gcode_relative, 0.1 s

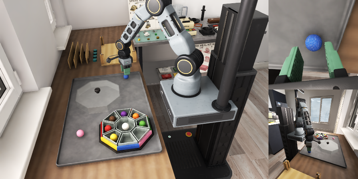R 367 -271 60, 0 1 -100, 27 -96 -1, 40. Base. Camera 419 869 753, -7 -80 -59, -99 12 -5

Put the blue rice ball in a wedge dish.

G4 P0
